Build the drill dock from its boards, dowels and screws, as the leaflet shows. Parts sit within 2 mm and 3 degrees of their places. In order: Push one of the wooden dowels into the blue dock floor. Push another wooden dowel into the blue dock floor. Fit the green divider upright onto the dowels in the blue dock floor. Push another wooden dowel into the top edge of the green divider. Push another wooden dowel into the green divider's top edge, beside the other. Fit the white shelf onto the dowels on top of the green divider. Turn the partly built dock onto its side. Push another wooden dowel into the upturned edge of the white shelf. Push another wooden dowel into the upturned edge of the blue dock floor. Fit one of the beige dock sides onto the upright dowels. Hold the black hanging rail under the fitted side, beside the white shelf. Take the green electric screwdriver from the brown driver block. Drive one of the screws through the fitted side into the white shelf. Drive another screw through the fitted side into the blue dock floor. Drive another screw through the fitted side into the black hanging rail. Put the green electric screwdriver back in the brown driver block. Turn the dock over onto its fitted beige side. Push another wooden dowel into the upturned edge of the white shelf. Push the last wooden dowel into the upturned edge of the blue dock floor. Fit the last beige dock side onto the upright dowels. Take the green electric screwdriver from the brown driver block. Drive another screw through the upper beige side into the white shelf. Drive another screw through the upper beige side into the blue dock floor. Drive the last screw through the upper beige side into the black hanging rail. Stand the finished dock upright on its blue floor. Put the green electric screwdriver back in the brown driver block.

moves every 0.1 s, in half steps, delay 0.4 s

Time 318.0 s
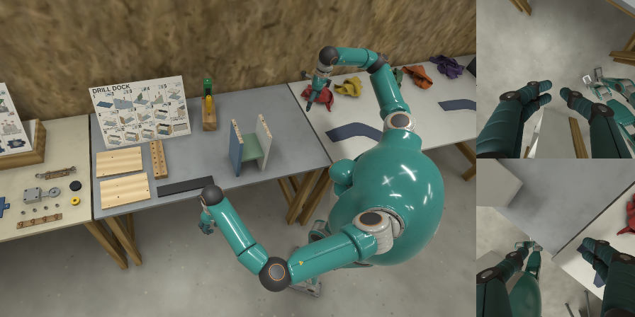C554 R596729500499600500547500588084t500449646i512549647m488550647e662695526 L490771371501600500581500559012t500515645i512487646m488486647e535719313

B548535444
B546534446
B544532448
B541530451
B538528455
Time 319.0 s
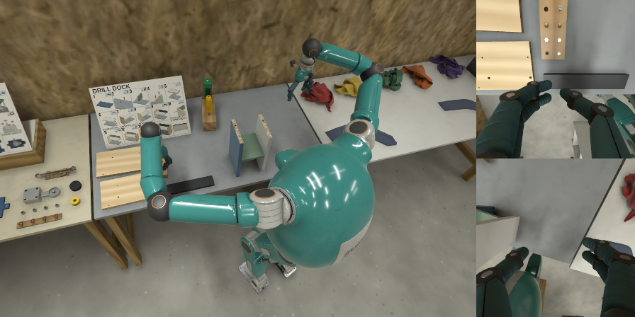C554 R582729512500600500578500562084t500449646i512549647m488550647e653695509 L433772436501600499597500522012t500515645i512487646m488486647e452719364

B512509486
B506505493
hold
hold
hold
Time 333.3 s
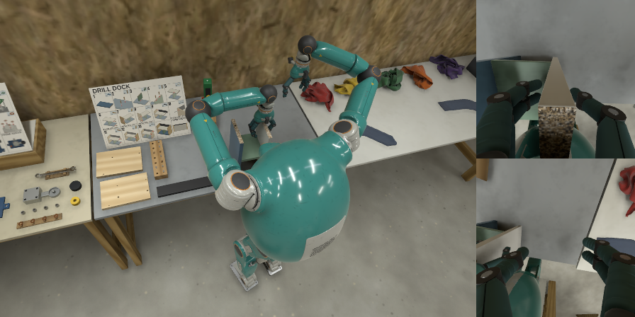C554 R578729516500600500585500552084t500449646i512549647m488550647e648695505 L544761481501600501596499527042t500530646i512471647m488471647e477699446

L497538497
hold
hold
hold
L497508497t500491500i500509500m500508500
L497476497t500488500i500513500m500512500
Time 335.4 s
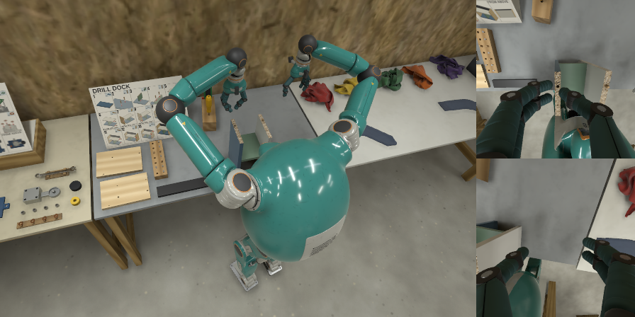C554 R579728516499600500585500552084t500449646i512549647m488550647e649695505 L506721478501600501598499522010t500514645i512487647m488487647e457677426

L389546492500504500500
L392552492500504500500
L395556492500504500500
L396562493500504500500
L401568494
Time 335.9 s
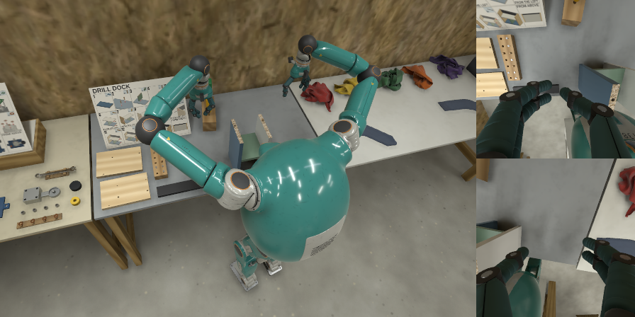C554 R578728516500600500585500552084t500449646i512549647m488550647e649695505 L474730475501600500598499518012t500515646i512486647m488486647e443685411

L405574493499504501500
L408576492
L412582494501502501500
L419588495501502501500
L430596494501504501500
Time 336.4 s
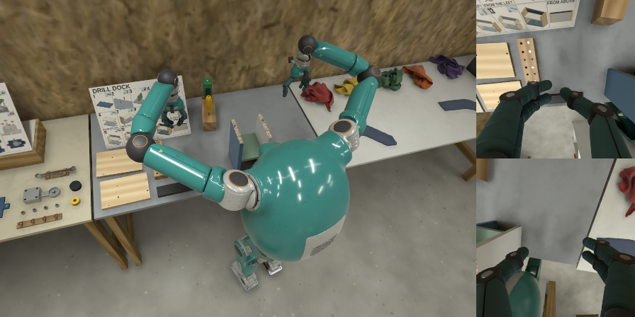C554 R578729516500600500585500552084t500449646i512549647m488550647e649695505 L446746473501600499599499515012t500515646i512486647m488486647e436695400

L442602496
L457598497
L472588499
L484568499
L493548499
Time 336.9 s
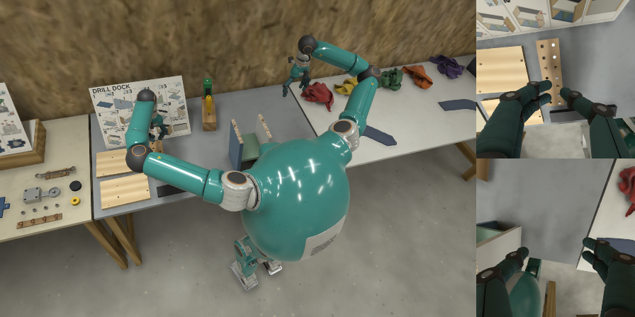C554 R578729516500600500585500552084t500449646i512549647m488550647e649695505 L423771472501600500599499512012t500515646i512486647m488486647e434706398

L497524500
L500508500500502500500
hold
hold
L500506500
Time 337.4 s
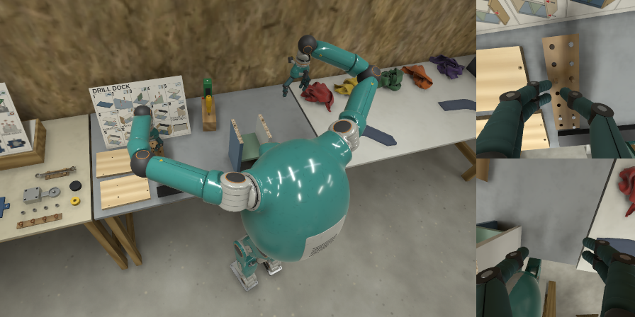C554 R578729516500600500585500552084t500449646i512549647m488550647e648695505 L418790471500600500599500512012t500515646i512486647m488486647e435716400

L500512500
L501520501
L501522501
L501518501
L500512500
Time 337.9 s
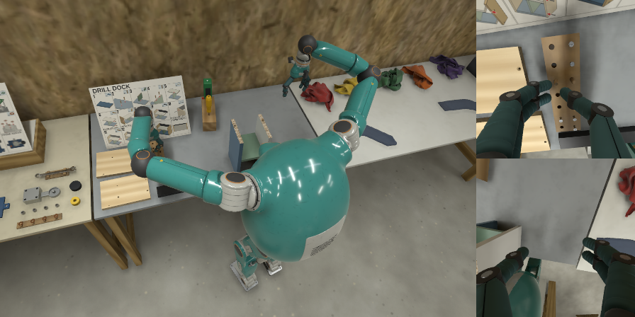C554 R578729516500600500585500552084t500449646i512549647m488550647e648695505 L418791471500600500599500511012t500515646i512486647m488486647e435717400

L500506500
hold
hold
hold
hold
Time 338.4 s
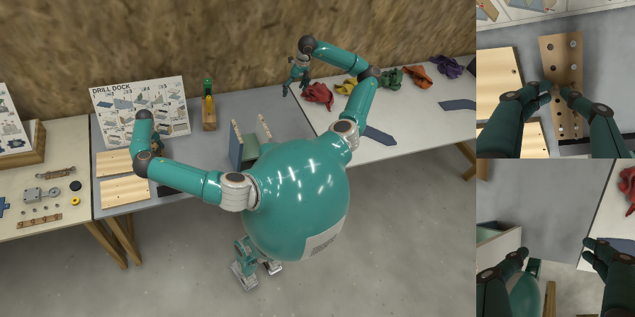C554 R578729516500600500585500552084t500449646i512549647m488550647e648695505 L418795471500600500599500511012t500515646i512486647m488486647e435719401

Lt500495500i500505500m500505500
hold
Lt500495500i500505500m500505500
Lt500495500i500505500m500505500
Lt500497500i500501500m500505500
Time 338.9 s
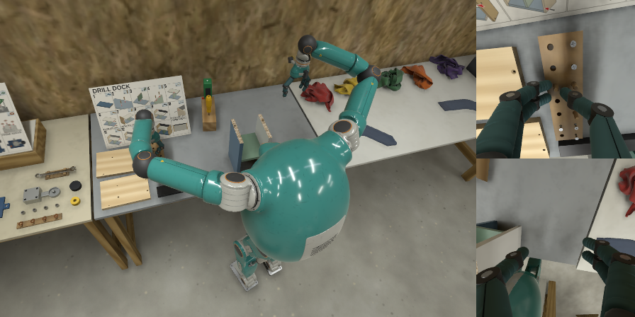C554 R578729516500600500585500552084t500449646i512549647m488550647e648695505 L418795471500600500599500511012t500515646i512486647m488486647e435720401

Lt500497499i500503499m500502499
Lt500496498i500504498m500501499
Lt500494498i500507498m500503499
hold
Li500506498
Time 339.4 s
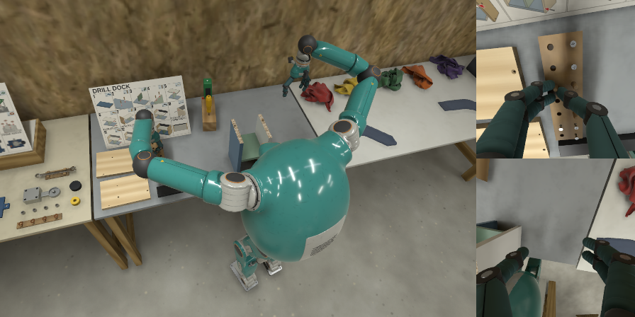C554 R578729516500600500585500552084t500449646i512549647m488550647e648695505 L418795471500600500599500511000t500509646i512491647m488494647e435719401

hold
hold
hold
hold
hold
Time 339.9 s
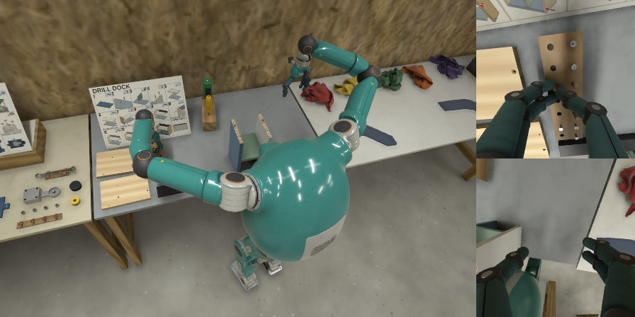C554 R578729516500600500585500552084t500449646i512549647m488550647e648695505 L418795471500600500599500511000t500508646i512491647m488496646e435719401

hold
hold
hold
hold
hold
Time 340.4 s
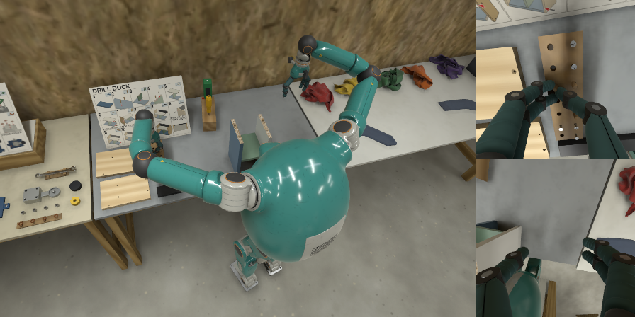C554 R578729516500600500585500552084t500449646i512549647m488550647e648695505 L418795471500600500599500511000t500508646i512491647m488497646e435719401

hold
hold
hold
L500494500
L500486500
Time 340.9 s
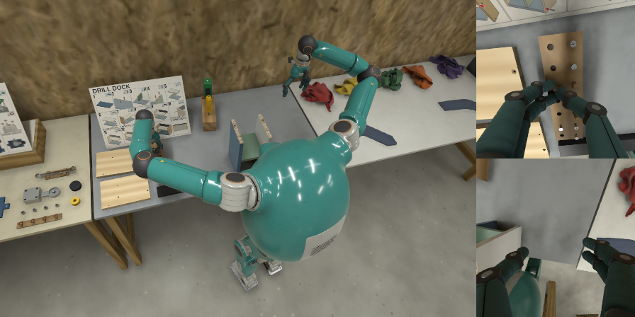C554 R578729516500600500585500552084t500449646i512549647m488550647e648695505 L418795471500600500599500511000t500508646i512491647m488497646e435719401

L500474500
L501464501
L511452502500498500500
L528446501
L557444503500498500500
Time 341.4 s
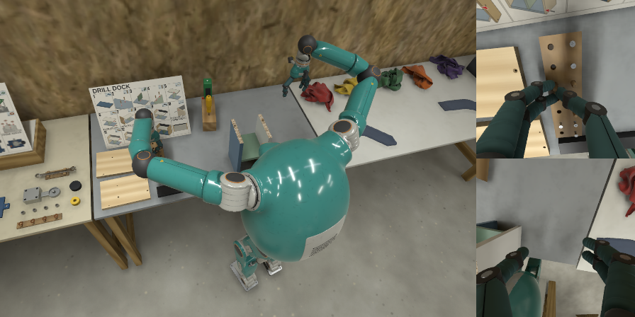C554 R578729516500600500585500552084t500449646i512549647m488550647e648695505 L418793471500600500599500511000t500508646i512491647m488497646e435719401

L581444503500496500500
L588442501
L588440498499496499500
L586438497499496499500
L585438495499496499500
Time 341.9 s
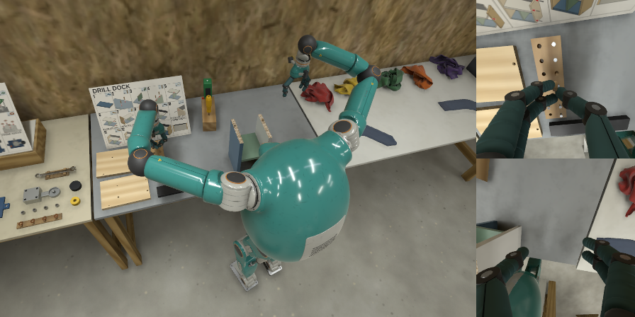C554 R578729516500600500585500552084t500449646i512549647m488550647e648695505 L427779472500600500599500512000t500508646i512491647m488497646e434712398

L585436495500496500500
L585436495500496500500
L583436494499494499500
L583438494499494499500
L585440495499496499500e517464529
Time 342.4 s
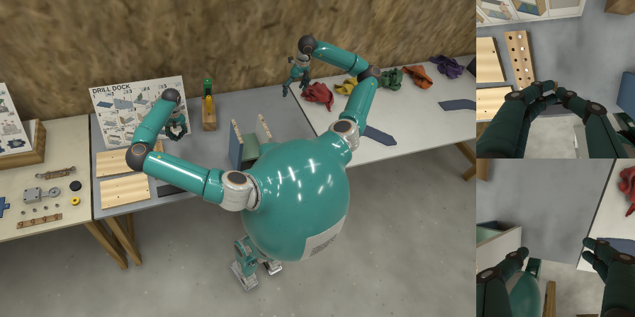C554 R578729516500600500585500552084t500449646i512549647m488550647e648695505 L451762471500600500599500516000t500508646i512491647m488497646e434704398

L588440495499496499500
L589442496500494500500
L589446499500494500500
L591448501499496499500
L592450502499496499500
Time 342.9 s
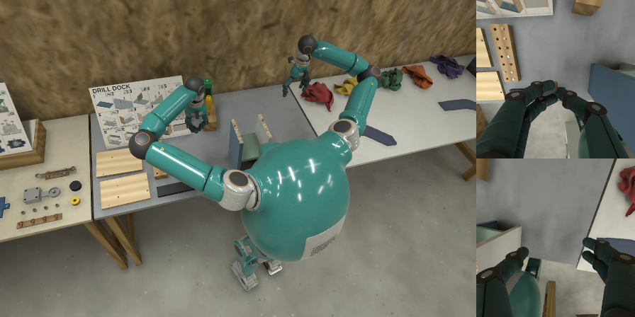C554 R578729516500600500585500552084t500449646i512549647m488550647e648695505 L474745470500600500598500521000t500508646i512491647m488497646e437696404

L592452505500494500500
L588458506500494500500
L567476506
L544496505
L523514502501498499500
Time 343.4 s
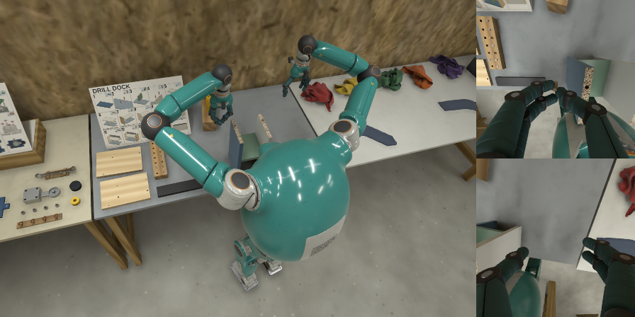C554 R578729516500600500585500552084t500449646i512549647m488550647e648695505 L500730469500600500597500525000t500508646i512491647m488497646e446686416

L510524501
L503518500
hold
hold
L499514501495500503500
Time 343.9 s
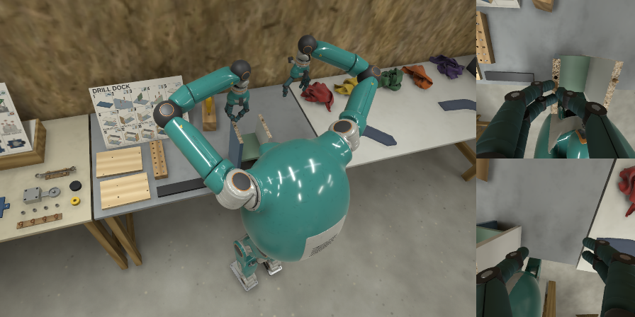C554 R578729516500600500585500552084t500449646i512549647m488550647e648695505 L513728470500600500596500528000t500508646i512491647m488497646e455682426

L500524503489500506500
L500518503492500506500
hold
hold
hold
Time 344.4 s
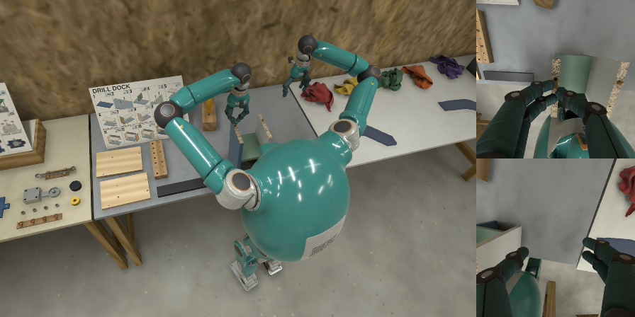C554 R578729516500600500585500552084t500449646i512549647m488550647e648695505 L513731470499600497596502528000t500508646i512491647m488497646e455684427

hold
hold
L500504500e499494499
L500508500
L500510500
L501512499
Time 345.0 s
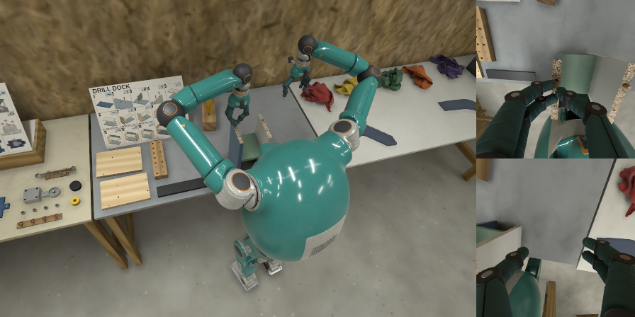C554 R578729516500600500585500552084t500449646i512549647m488550647e648695505 L513733471497600495596505528000t500508646i512491647m488497646e457684428

L501512499
L500510500t500497498i500507497
L500504500t500497499i500503500
Li500502500
hold
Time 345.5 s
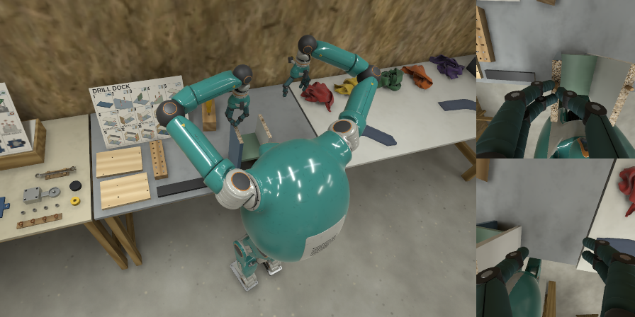C554 R578729516500600500585500552084t500449646i512549647m488550647e648695505 L513735471497600495596505528000t500508646i512491647m488497646e456684428

hold
hold
L503500500
L504500501
L503502503
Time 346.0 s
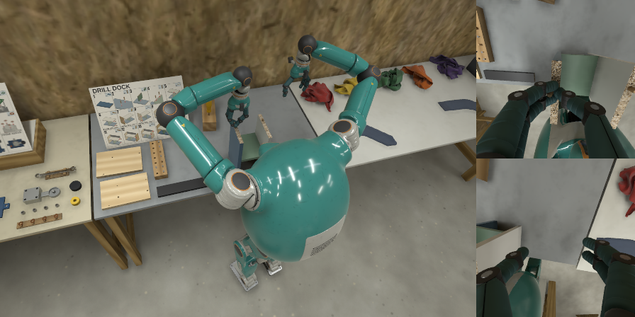C554 R578729516500600500585500552084t500449646i512549647m488550647e648695505 L513736471497600495596505528000t500506645i512496646m488496646e456685429

L503502503
hold
L501500501
L501500501
hold
